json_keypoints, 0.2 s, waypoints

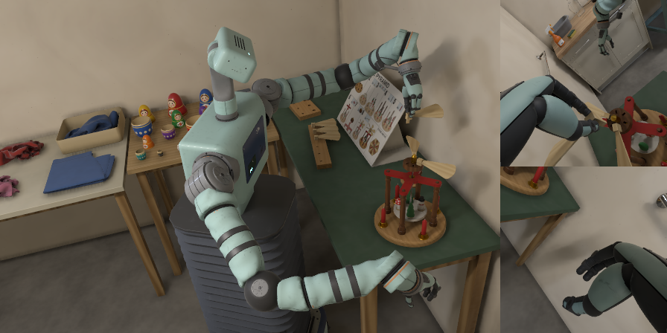R 574 -273 942, -1 0 -100, 72 70 0, 35, tips 12 15 104, 18 63 106, 4 63 105. L 517 198 1199, -6 -5 -100, -49 87 -1, 1, tips 13 -29 105, 13 -48 105, 5 -38 53. Base. Camera 548 -1029 1897, -35 74 -57, 93 32 -16
{"right": {"points": [574.9, -272.6, 1062.0, 554.4, -291.9, 942.1, 594.2, -253.3, 941.9], "thumb": [12.5, 15.0, 104.3], "index": [18.3, 63.1, 105.7], "middle": [3.8, 63.0, 105.1]}, "left": {"points": [524.5, 203.4, 1318.9, 512.1, 206.9, 1199.1, 522.5, 188.3, 1199.4], "thumb": [12.7, -29.0, 104.6], "index": [13.3, -48.3, 105.4], "middle": [5.4, -37.5, 53.2]}, "base": [0.0, 0.0, 0.000]}

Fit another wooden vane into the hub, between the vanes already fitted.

{"right": {"points": [574.8, -273.1, 1062.0, 554.5, -292.1, 942.0, 594.1, -253.7, 941.9], "thumb": [12.5, 15.1, 104.3], "index": [18.2, 63.1, 105.6], "middle": [3.8, 63.1, 105.0]}, "left": {"points": [551.0, 176.8, 1325.7, 540.2, 179.7, 1205.8, 550.4, 162.5, 1206.1], "thumb": [13.8, -42.1, 100.1], "index": [15.2, -36.5, 101.4]}}
